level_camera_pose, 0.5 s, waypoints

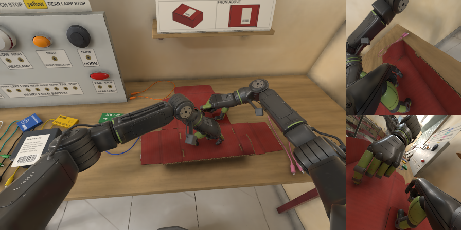R 156 525 470, -37 93 1, -93 -37 1, 30, tips 16 16 107, 16 79 108, 6 44 74, -10 40 66, -22 40 59. L 131 532 340, 1 100 1, -100 1 -7, 41, tips 12 -10 120, 15 -88 122, 6 -44 74, -10 -40 66, -21 -39 59. Base. Camera 546, 0 74 68, 100 0 0
R539631368463593501407463501030t500500500i500500500m500500500r500500500l500500500 L533633335501600501400501493041t500500500i500500500m500500500r500500500l500500500 B500500500

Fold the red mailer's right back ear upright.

R542628367466594500406466498035t499496504i499502503r500500499l500500499 L532637335501600500400501492043t501500500i499497500m500500499
